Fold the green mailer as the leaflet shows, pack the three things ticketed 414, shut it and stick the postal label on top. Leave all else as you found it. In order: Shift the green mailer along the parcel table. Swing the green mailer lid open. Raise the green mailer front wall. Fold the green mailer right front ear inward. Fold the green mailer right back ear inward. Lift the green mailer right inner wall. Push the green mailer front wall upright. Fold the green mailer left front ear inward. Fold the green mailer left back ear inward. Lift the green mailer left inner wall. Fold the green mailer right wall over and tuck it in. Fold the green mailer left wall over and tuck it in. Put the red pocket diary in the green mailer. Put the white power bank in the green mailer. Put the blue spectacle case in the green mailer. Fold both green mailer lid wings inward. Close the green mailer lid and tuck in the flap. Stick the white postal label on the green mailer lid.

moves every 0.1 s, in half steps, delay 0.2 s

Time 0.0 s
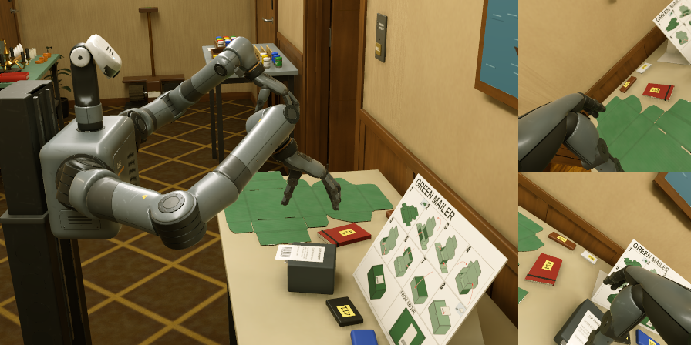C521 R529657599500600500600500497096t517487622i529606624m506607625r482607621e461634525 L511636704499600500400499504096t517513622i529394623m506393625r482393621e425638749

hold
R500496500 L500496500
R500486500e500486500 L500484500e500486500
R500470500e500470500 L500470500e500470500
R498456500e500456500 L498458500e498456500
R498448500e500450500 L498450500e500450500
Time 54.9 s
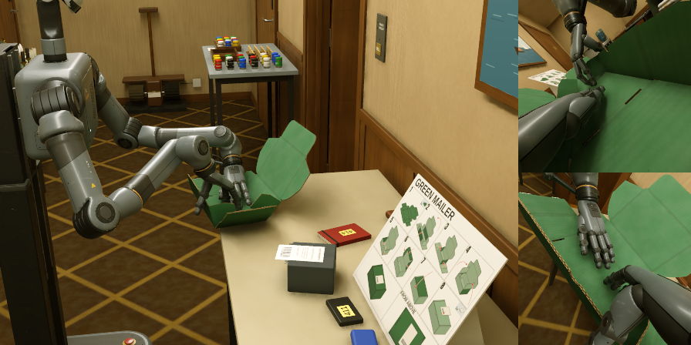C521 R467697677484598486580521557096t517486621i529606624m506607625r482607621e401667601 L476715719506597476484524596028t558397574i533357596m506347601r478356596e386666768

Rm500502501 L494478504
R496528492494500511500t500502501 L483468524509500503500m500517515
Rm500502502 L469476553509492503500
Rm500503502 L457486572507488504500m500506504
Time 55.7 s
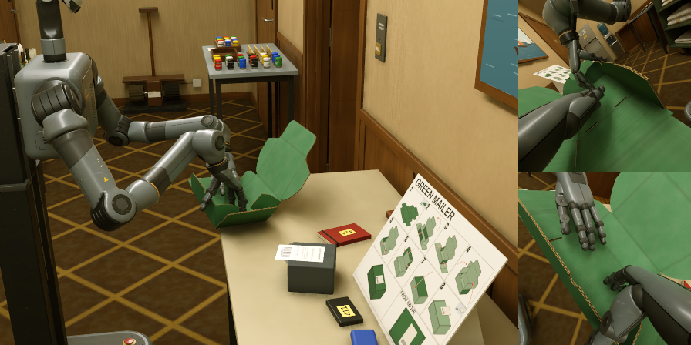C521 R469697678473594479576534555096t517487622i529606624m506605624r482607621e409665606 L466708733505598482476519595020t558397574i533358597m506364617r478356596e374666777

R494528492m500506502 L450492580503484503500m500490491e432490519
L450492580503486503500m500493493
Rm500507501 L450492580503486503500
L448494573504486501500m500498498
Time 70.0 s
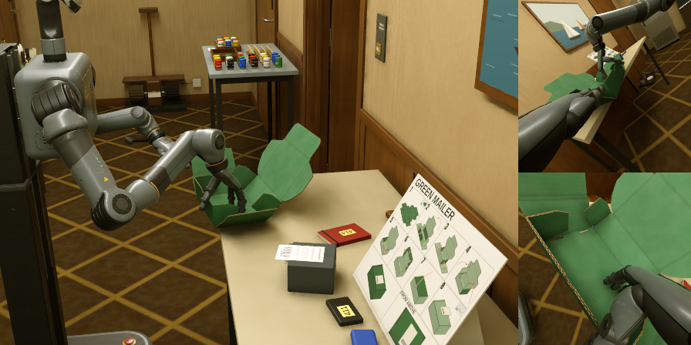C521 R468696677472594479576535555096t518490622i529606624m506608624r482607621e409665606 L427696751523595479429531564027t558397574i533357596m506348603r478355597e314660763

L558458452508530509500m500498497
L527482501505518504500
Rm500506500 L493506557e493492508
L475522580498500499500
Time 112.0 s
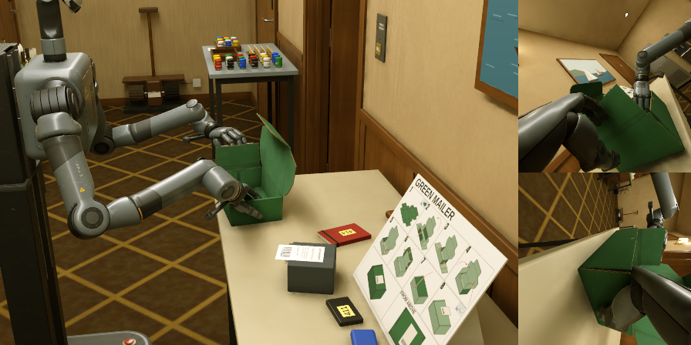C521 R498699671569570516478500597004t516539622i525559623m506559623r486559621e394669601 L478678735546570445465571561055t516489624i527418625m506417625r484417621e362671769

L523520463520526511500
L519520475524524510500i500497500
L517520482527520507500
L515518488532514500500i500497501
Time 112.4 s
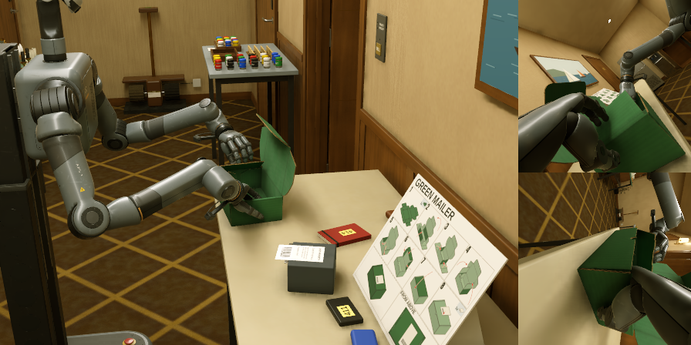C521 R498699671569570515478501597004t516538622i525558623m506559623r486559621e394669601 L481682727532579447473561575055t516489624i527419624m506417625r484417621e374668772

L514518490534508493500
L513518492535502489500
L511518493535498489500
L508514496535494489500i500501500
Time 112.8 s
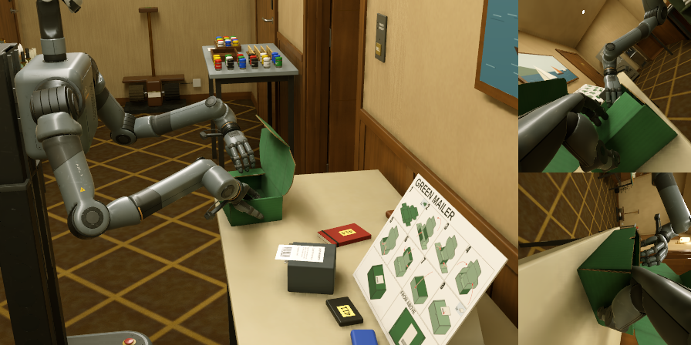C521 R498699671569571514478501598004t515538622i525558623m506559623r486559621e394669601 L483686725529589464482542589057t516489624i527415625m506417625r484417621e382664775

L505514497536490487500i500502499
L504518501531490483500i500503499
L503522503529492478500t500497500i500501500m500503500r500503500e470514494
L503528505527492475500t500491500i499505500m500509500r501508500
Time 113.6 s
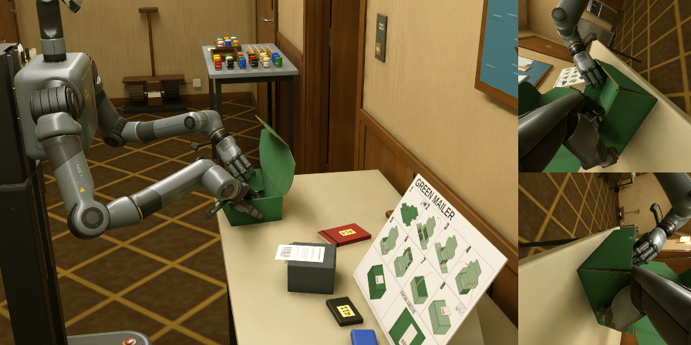C521 R498699671569571514479502598004t515538622i525558623m506559623r486559621e394669601 L484693727556583508477506597049t517484624i527416624m506421625r485422621e374666775

L501518503507500492500t500496500m500503500r500504500
L503512503t500496500i500505500m500503500r500504500
L503510503501500496500t500495500i500505500m500503500r500503500
L504508501501500496500t500494499i500506500m500503500r500503500
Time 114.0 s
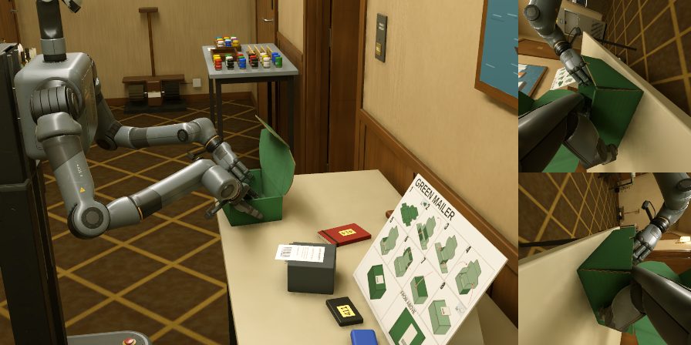C521 R498699671569571514479501598004t515538622i525558623m506559623r486559621e394669601 L484696727564575516476500597040t517479623i526421625m506423624r485425621e368669773

L502508501501500496500t500494499i499507499m500504500r500503500
L501508503501500496500t500493499i499507499m500504500r500503500
L503508503501500496500t500493499i499508499m500504500r500503500
Lt500494499i499509499m500504499r500503500
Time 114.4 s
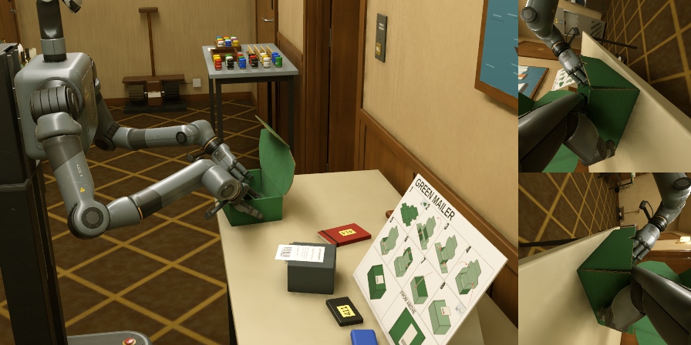C521 R498699671569571514479501598004t515539622i525558623m506559623r486559621e394669601 L484697727567573516476501597029t517472622i526425624m506427624r485429621e367669773

L503506503502498501500t499509502i500504501m500500501r500498500
hold
Lt500502501i500499500m500499500r500505500
Lt500496500r500505500
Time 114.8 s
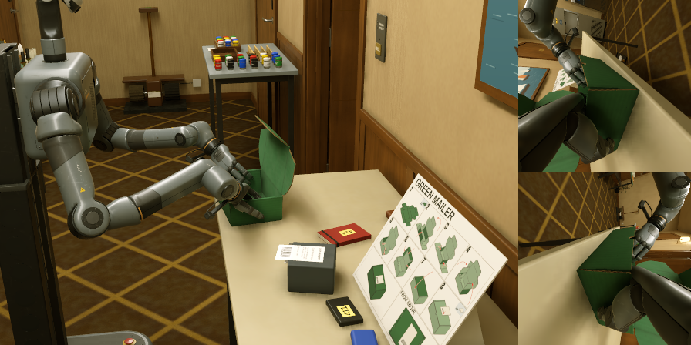C521 R498699671569571514479501598004t515539622i525558623m506559623r486559621e394669601 L484697727568572516476501597028t517472623i526425625m506429625r485430621e366669773

Lr500505500
Lt500497500r500501500
Lt500497500i500501500
hold
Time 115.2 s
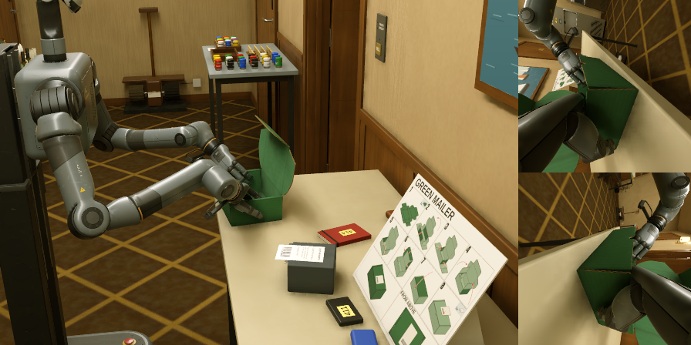C521 R498699671569571514478501598004t515539622i525558623m506559623r486559621e394669601 L484697728568572517476500597028t517470623i526423625m506428624r486434621e365669773

Lt500497500
hold
Lt500498500
Lt500498500
Lt500498500
Lt500498500
Lt500498500
Lt500498500
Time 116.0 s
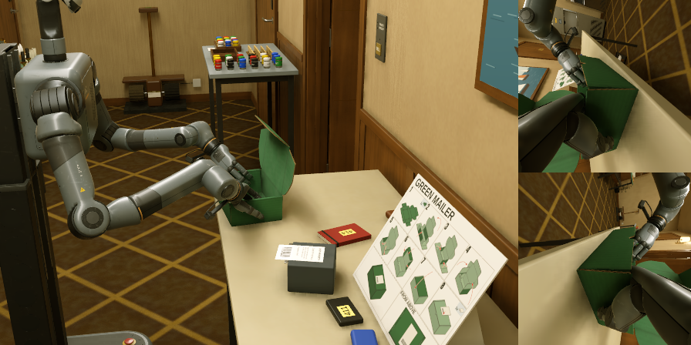C521 R498699671569571514479501598004t515539622i525558623m506559623r486559621e394669601 L484697728568572517476500597023t517465623i526423625m506428624r486434621e365669773

Lt500498500
Lt500497500
Lt500502500r500498500
Lt501490496i499508499m500504499
Lt503478490i499515497m500507498
Lt504471485i498520495m500510497
Lt504473486r500501499
Lt504474487
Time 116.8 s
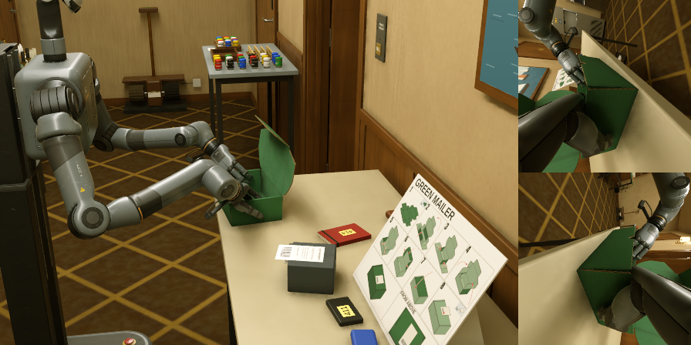C521 R498699671569571514478501598004t515539622i525558623m506559623r486559621e394669601 L484697728568572517476500597018t517460622i526424625m506428624r486432621e365669773

Lr500502499
Lr500503499
Lr500503499
L504504499
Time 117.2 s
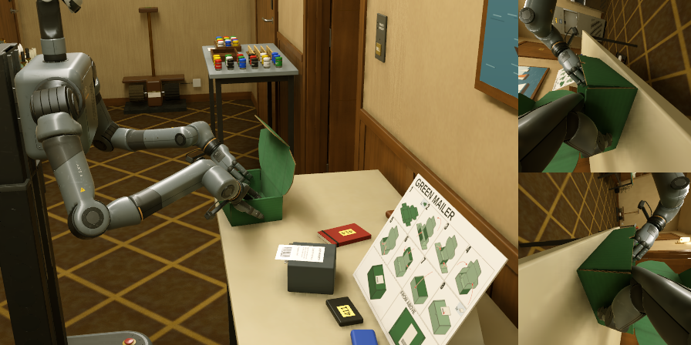C521 R498699671569570514478501598004t515538622i525558623m506559623r486559621e394669601 L484698728568572517476501597015t517459622i526426624m506429624r486433620e365669773

hold
hold
Lt502487495i499508499m500504499r500501500
Lt500501500i500499500m500499500r500499500
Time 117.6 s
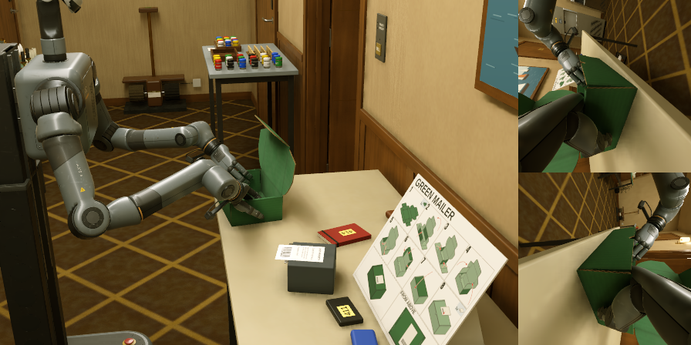C521 R498699671569570515478501598004t515538622i525558623m506559623r486559621e394669601 L484698728568572517476500597014t517459622i526427624m506430623r486433620e365669773

Lt500501500
Lt500501500i500498500m500498500r500498500
Lt500502500i500498500m500498500r500497500
Lm500498500r500498500
Li500499500r500501500
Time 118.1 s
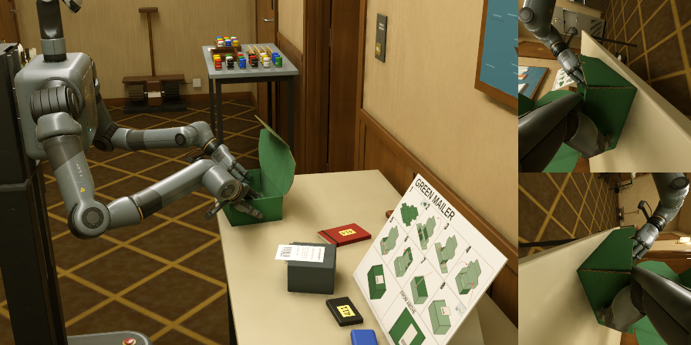C521 R498699671569570514478501598004t515538622i525558623m506559623r486559621e394669601 L484698728568572517476500597018t517461622i526425624m506428624r485432620e365669773

Lr500501500
Lt500502502i500499501m500503501r500503501
Lr500503501
Lt500500501m500499500r500504500
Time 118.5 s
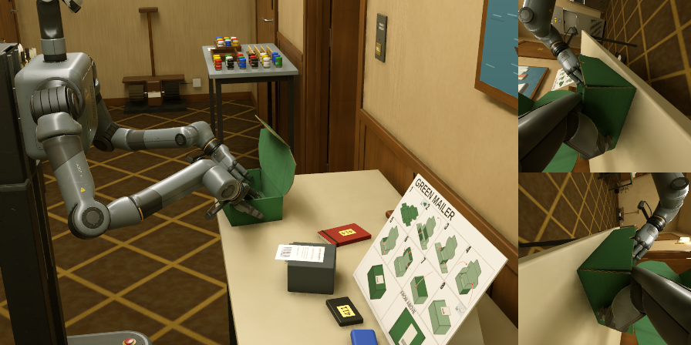C521 R498699671569570515478501598004t515539622i525558623m506559623r486559621e394669601 L484698728567572517476500597022t517463622i526423624m506426624r485431620e366669773

Lt500497500m500498500r500499500
Lt500496500
hold
Lt500496500
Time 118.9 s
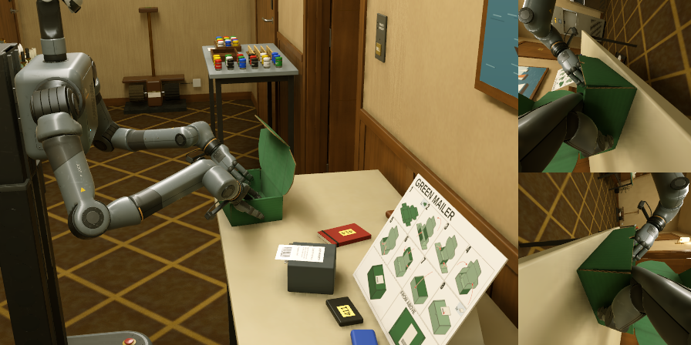C521 R498699671569571515478501598004t515539622i525558623m506559623r486559621e394669601 L484698728568572517476500597023t517463624i526421625m506426625r486432621e366669773

Lt501490496i499508499m500504499r500499500
Lt503479490i499515497m500507498
Lt505471484i498520495m500510497
Lr500501499
R503518497 Lm500509498r500503499
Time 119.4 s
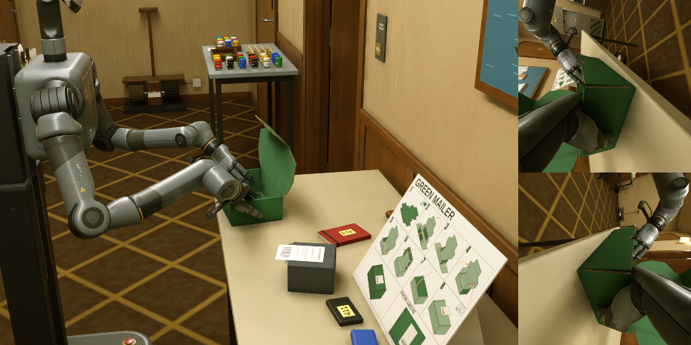C521 R498699671569570515478501598004t515539622i525558623m506559623r486559621e394669601 L484698728568572517476500597017t517459623i526424625m506427624r485430621e365669773

Lr500504499
Li499515497
Lr500501500
hold
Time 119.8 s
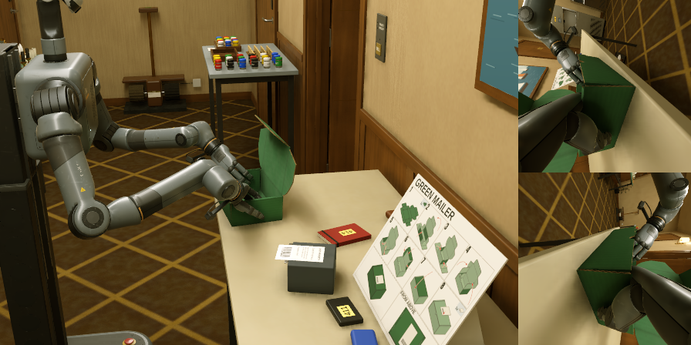C521 R498699671569570515478501598004t515538622i525558623m506559623r486559621e394669601 L484698728567572517475500597012t517457622i526428624m506430624r486432621e366669773

hold
hold
L503508497501502498500
L504516499501502496500
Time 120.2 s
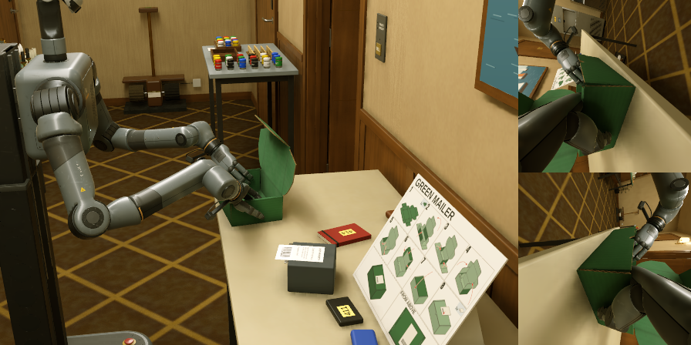C521 R498699671569570515478501598004t515538622i525558623m506559623r486559621e394669601 L484698729567572517475500597011t517457622i526428624m506430624r486432621e366669773

L504520501502502494500
L503526505502500494500
L502532507502500494500
L501538509504502493500
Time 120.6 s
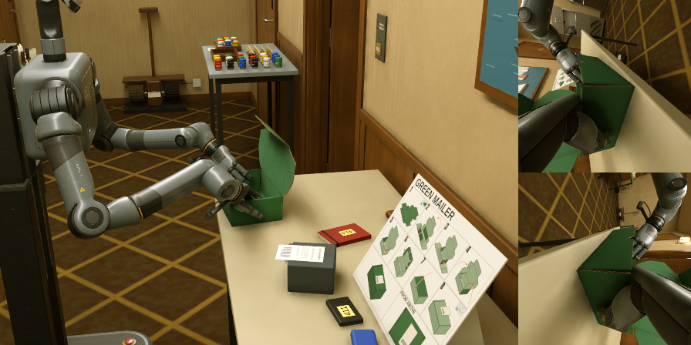C521 R498699671570570515478501598004t515538622i525558623m506559623r486559621e394669601 L484698728569571517475500597011t517457622i526428624m506430624r486432621e365669773

L503540509
hold
hold
L503544509
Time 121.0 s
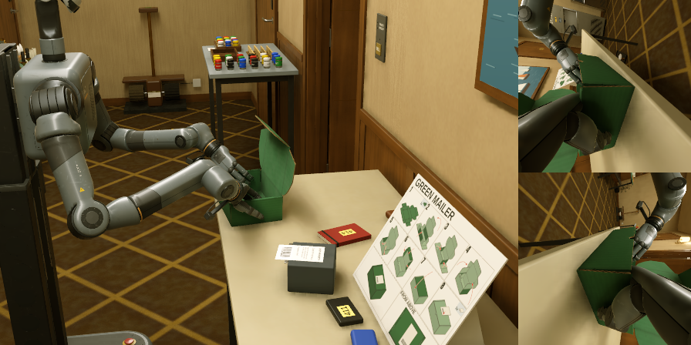C521 R498699671570570514479501598004t515538622i525558623m506559623r486559621e394669601 L484698728569571517475501597011t516457622i526428624m506430624r486432621e365669773

L503550509
hold
hold
L503550509
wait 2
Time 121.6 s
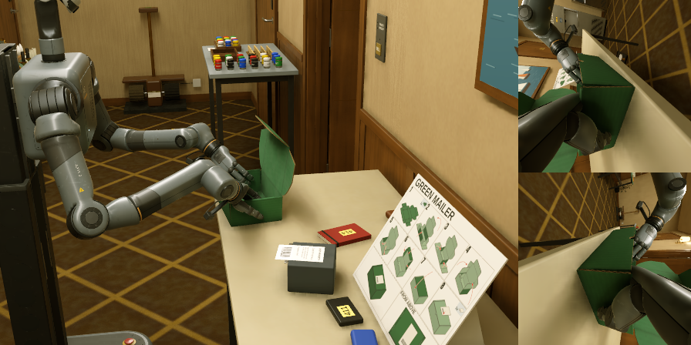C521 R498699671570570514479501598004t515538622i525558623m506559623r486559621e394669601 L484699728568571517475501597011t516457622i526429624m506430624r485432621e365669773

L500538506506502496500
L497526503505502497500
L496514501503502499500
L494504498502500501500t504480491i499510498m500505499e489504494
Lt501493497i500504499m500502499r500501500e490504492
L499504497t500501500i500499500m500499500r500499500
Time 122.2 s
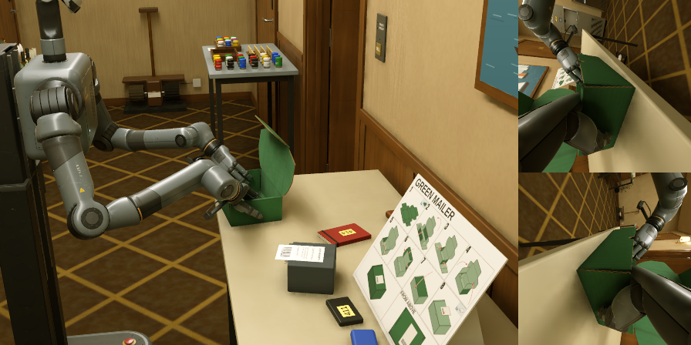C521 R498699671569571514479501598004t515538622i525558623m506559623r486559621e394670601 L484699728567572517475501597011t516457622i526428624m506430624r485431621e365669773

Lt500501500i500499500m500499500r500498500
Lt500501500i500498500m500498500r500497500
Lr500499500
Lt501505501i500502500m500501501r500503500
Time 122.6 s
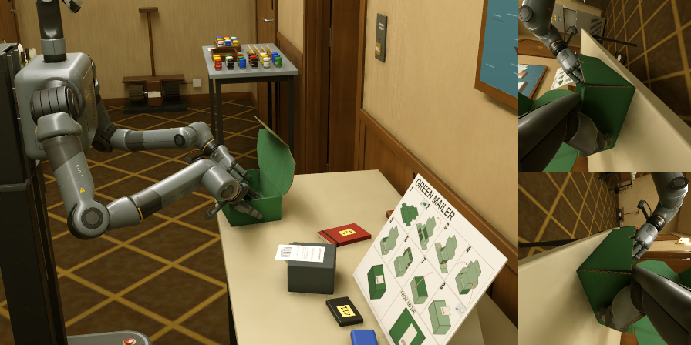C521 R498699671569570515478501597004t515539622i525558623m506559623r486560621e394669601 L483698728567572518474500597015t516459622i526427624m506429624r485431621e364670772

Li500504500m500503501r500505500
Lm500504501r500505500
Lt500503500i500499500m500505500r500505500
Li500499500m500501500r500501500
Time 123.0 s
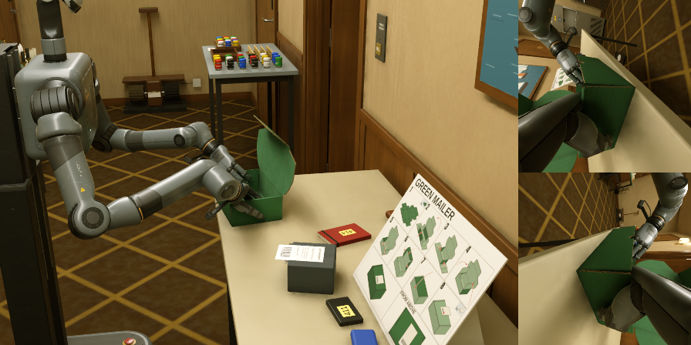C521 R498699671569570515477501597004t515539622i525558623m506559623r486560621e394669601 L483698728567572518474500597018t517463623i526428624m506429624r486432621e364670772

Lt501489496i500506499m500503498r500502499
Lt503477491i499514497m500506497r500502499
Lt504471486i499518495m500509496r500505499
L504504501t504475488
hold
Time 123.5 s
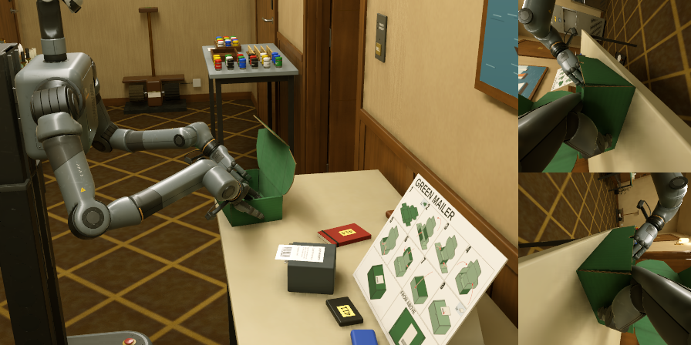C521 R498699671569570516477501597004t515539622i525558623m506560623r486560621e394669601 L483698728567572517475500597012t517460621i526430624m506432624r486435621e364670772

Lm500508498
Lt504476488r500505499
hold
hold
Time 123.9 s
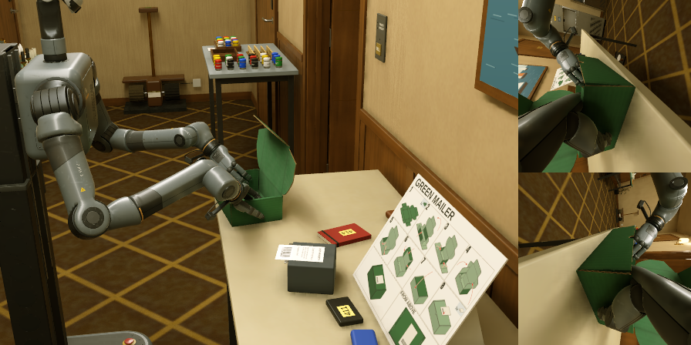C521 R498699671569570516477501597004t515539622i525558623m506559623r486560621e394669601 L483698728567572518474500597008t517458621i525433624m506434623r486436621e364670772

hold
L503502497t503482492i499509497m500505498r500504499
Lt501503501i500499501m500500501r500501500
L504502495t502490496i500506499m500503499r500502499
Lt503478490i499513497m500507498r500504499
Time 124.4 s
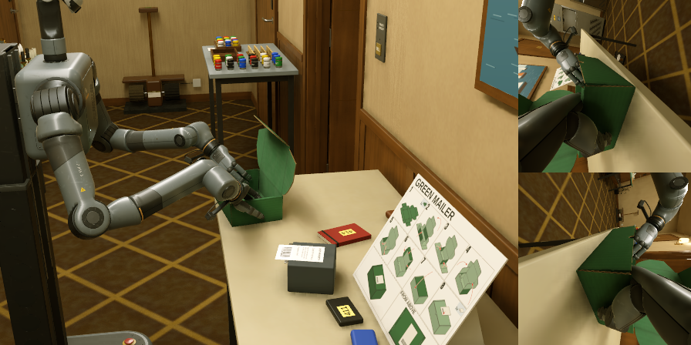C521 R498699671569570515477501597004t515539622i525558623m506559623r486560621e394669601 L483698728566572518474499597007t517458621i525434623m506435624r486436621e365670772

Lt504473486i499515495m500508497
Lt504473486m500508497
L503502499494502498500t504473486r500504499
L503502499489502494500
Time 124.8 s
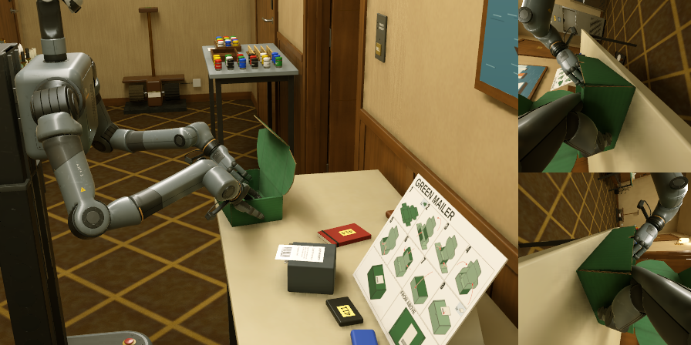C521 R498699671569570515477501597004t515538622i525558623m506559623r486560621e394669601 L483698728567572518474500597004t517458621i525437623m506437624r486437621e365670772

L503502499485502493500
L503500499487502496500t505473486i499510497
L502500501491502495500
Lr500505498
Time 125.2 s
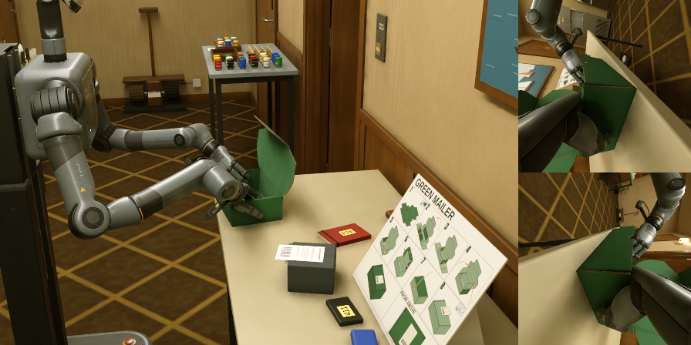C521 R498699671569570515478501597004t515539622i525558623m506559623r486560621e394669601 L483698728568572513474507596004t516458622i525439623m506438623r486437621e363670772

L503502499497504497500
Lm500506498
hold
hold
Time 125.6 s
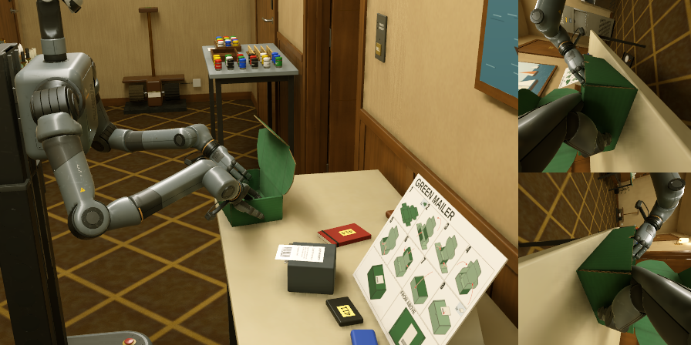C521 R498699671570570515478501597004t515539622i525558623m506559623r486560621e394669601 L483698728568572512474509596004t516458622i525439623m506437624r486437621e363670772

hold
L502508501501504496500t506472486
L503514503506504496500
L503520505508504494500
L502526507508504494500
L503532510510504495500
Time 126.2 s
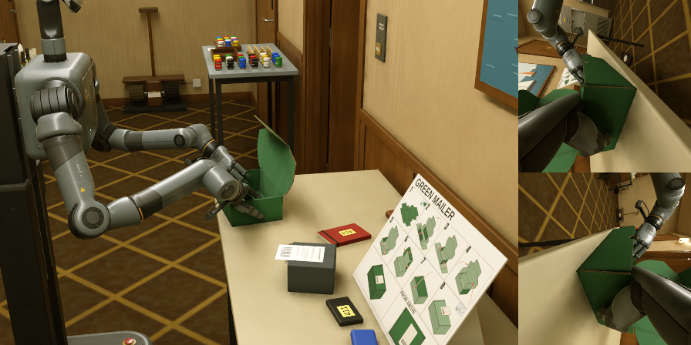C521 R498699671569570515478501597004t515539622i525558623m506559623r486560621e394669601 L483698728568572514474506596004t516458622i525438623m506437624r486437621e363670772

L503538510511504493500t505474487i499512496m500507497
Lt505475487
L502538511
L502538511505502491500
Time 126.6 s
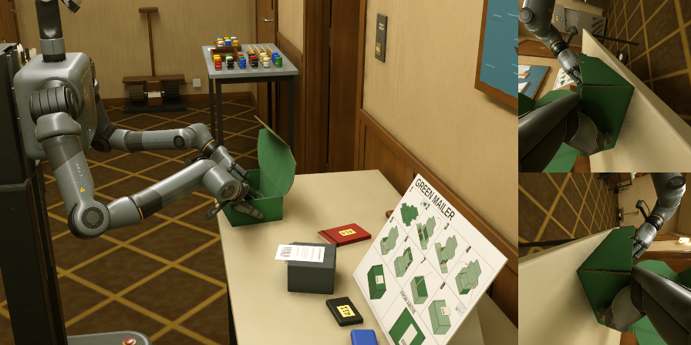C521 R498699671569570515478501598004t515539622i525558623m506560623r486560621e395669601 L483699728568571517474501597004t516457621i525437624m506437624r486437621e364670772

hold
hold
hold
Le480508489
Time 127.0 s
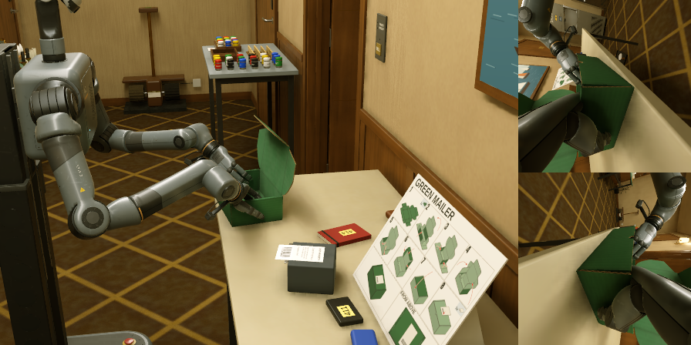C521 R498699671569570515478501598004t515539622i525558623m506560623r486560621e395669601 L483699728568571518474501596004t516457621i525437624m506437624r486437621e364670772

Le476516471
Le473520455
Le473522449
L502540511e476516460
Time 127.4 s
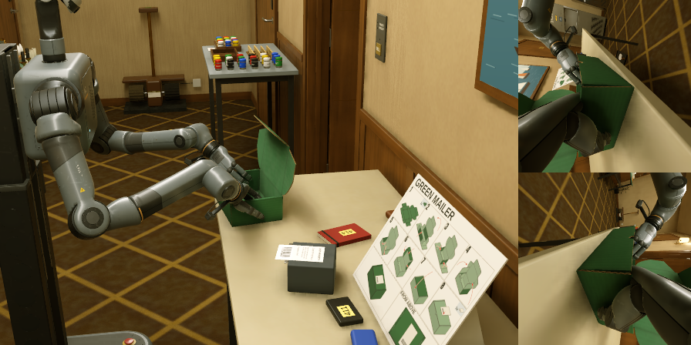C521 R498699671569570515478501598004t515539622i525558623m506560623r486560621e395669601 L483699728568571517474501597004t516457621i525437624m506437624r486437621e363671769

hold
hold
hold
R515516501502494494500 L506526508505500491500
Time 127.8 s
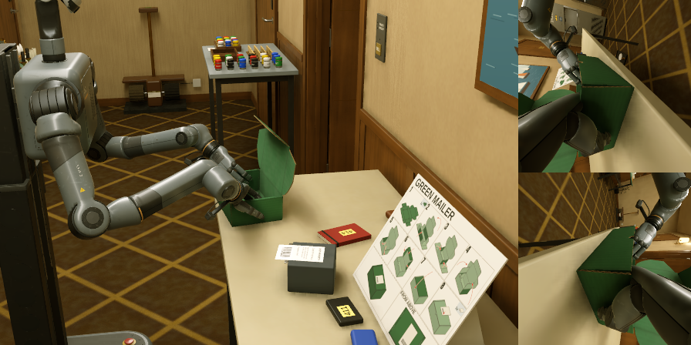C521 R498699671569570515478501598004t515539622i525558623m506560623r486560621e395669601 L483699728568571518474501596004t515457621i525437624m506437624r486437621e362674761

R525514506502490494500 L512514508
R539514511 L531512515
R547514516504500495500 L552512522503504491500
R554514520504504495500 L564512528503508492500
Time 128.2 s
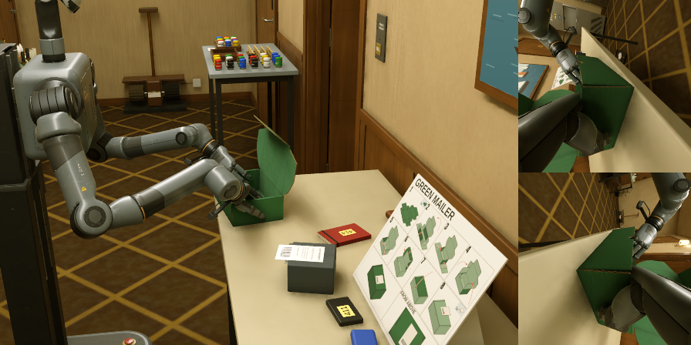C521 R500699672569570517475501597004t515538622i525558623m506559623r486560621e397668601 L483698728568571519473500596004t516457621i525437624m506437624r486437621e362675761

R559514524502504494500 L573512533503510492500e556482523
R563514526502504494500 L577512534501510492500
R565516526503506497500 L579512535501508492500
R565516526503506497500 L577512534501508492500
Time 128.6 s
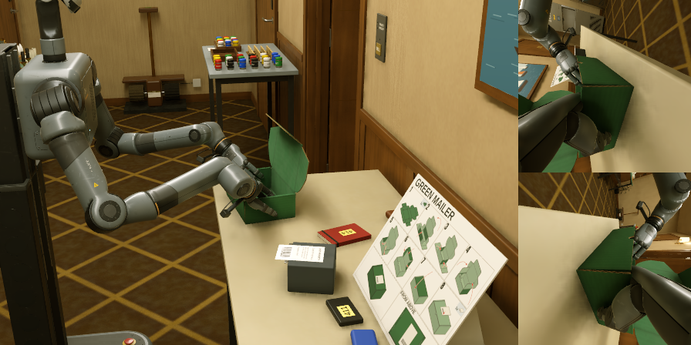C521 R509699676570570515477501597004t515538622i525558623m506559623r486560621e405667606 L495698733569571517476500597004t516457621i525437624m506437624r486437621e373672764

R563516526502504494500 L577512534500510494500
R561516525502504494500 L576512532500510494500
R561516525501506496500 L576512532501510492500
R556516521501506496500 L568512529500510494500
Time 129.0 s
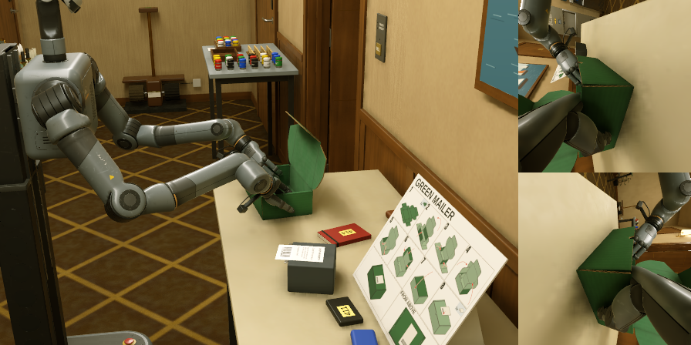C521 R522699681570570512482501598004t515538622i525558623m506559623r486560621e416663615 L511698739569571514480500598004t516457621i525437624m506437624r486437621e388665768

R551516519502504494500 L561512527500508494500
R543516517502502494500 L551512524501508492500
R536516512501502496500t505520491i499489496m500495498r500496499 L544512519t503481491i499510497m500505498r500503499
R525516506t501507498i500496499m500498499r500499500 L527512513t501493497i500503499m500502499r500501500
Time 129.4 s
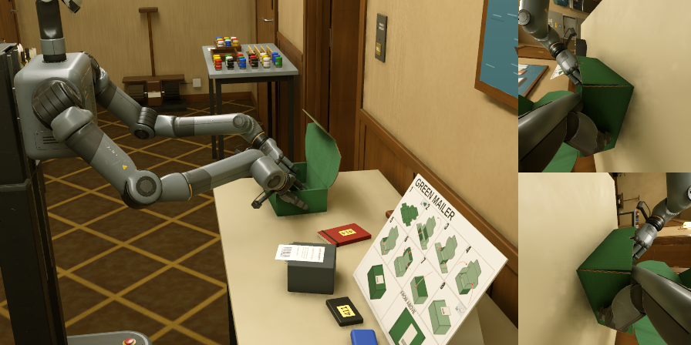C521 R533699686571570509486501599004t515538622i525558623m506559623r486560621e425658623 L524699745570571511485500599004t516457621i525437624m506437624r486437621e402657768

Rt500499500i500501500m500501500r500501500 L513512506500504494500t500501500i500499500m500499500r500499500
R505516497t500499500m500502500r500502500 L505512504t500501500i500499500m500499500r500499500
Rt500499500i500502500m500502500r500502500 Lt499501500i500498500m500498500r500498500
R503516497501500496500t500499500i500502500m500503500r500503500 Lt499501500i500498500m500497500r500497500
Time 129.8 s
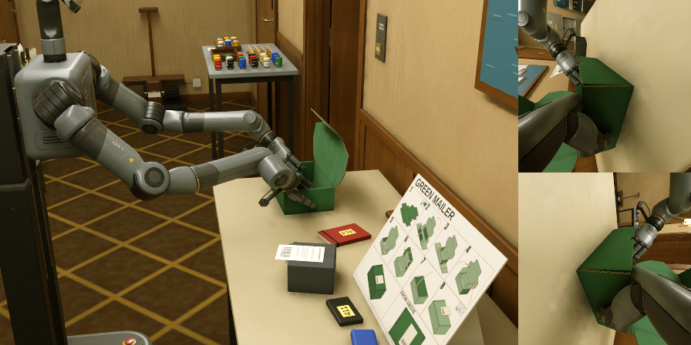C521 R538699688571570508488501599006t515537622i525559623m506560623r486560621e429654627 L530698747571570510486499599006t517459622i525436624m506436624r486437621e408652766

Rt500493500i501506500m500506500r499507500 Lt499507500i501494500m500494500r499494500
Rt501484501i501513501m500511501r499512500 Lt500520501i501488501m500489501r499490500
Rt501483501i501514501m500512501r499512500 Lt501521501i501488500m500490500r499490500
Rt501489501i501509501 Lt501514501i501493500m500494500r499494500
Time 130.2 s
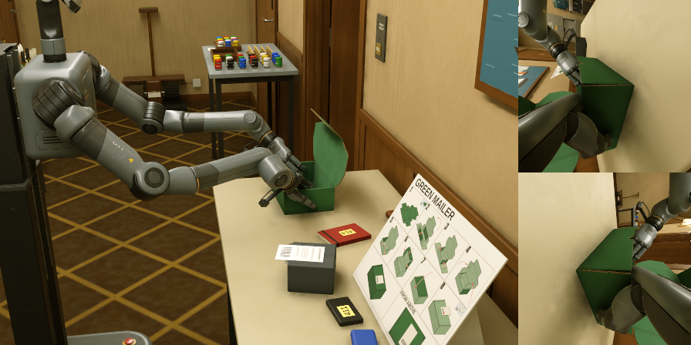C521 R538699688571570508488501599013t515534622i525562623m506564623r486564621e428654627 L530698747572569510487500599013t516462622i525433624m506432624r486433621e408652766

Li500499500m500499500
Li500502500
hold
Li500501500
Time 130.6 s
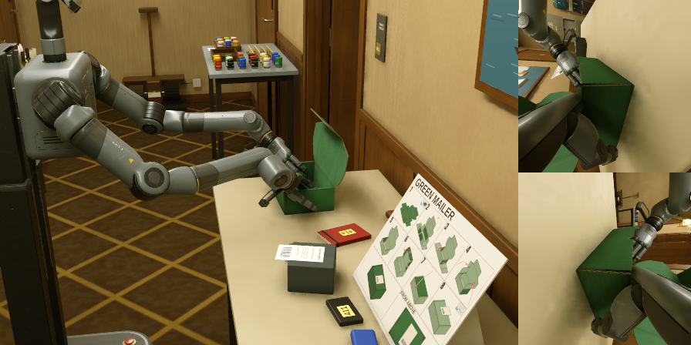C521 R538699688571570509488500599041t516518624i526575625m506576624r485576621e428655627 L530698746572569509487500599043t517482623i526422624m506423625r485424621e408652766

R503514497 L501510504
R502494501500500500500 L500490500499500502500
R499468504499500504500 L499466496498500506500
R494440504497500514500e511488499 L496438494497502514500
R487422500498500525500 L487422496496502524500
